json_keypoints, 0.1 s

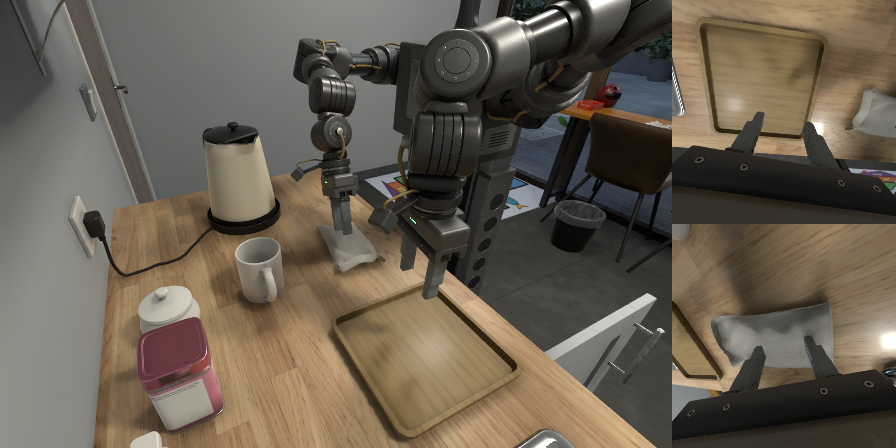R 515 195 28, 6 39 -92, -13 -91 -40, 55. L 535 480 113, 0 -3 -100, -11 -99 3, 54. Camera 821 780 463, -37 -75 -54, -89 45 -1
{"right": {"points": [508.1, 147.4, 137.8, 520.2, 228.6, 42.6, 510.1, 160.7, 12.9]}, "left": {"points": [535.8, 483.6, 232.6, 531.2, 443.2, 113.7, 539.3, 517.1, 111.5]}}

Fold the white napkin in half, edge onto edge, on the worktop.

{"right": {"points": [511.4, 137.6, 137.9, 522.5, 212.2, 37.3, 512.0, 141.9, 12.2]}, "left": {"points": [536.2, 483.3, 232.9, 531.6, 443.0, 114.0, 539.7, 516.9, 111.9]}}
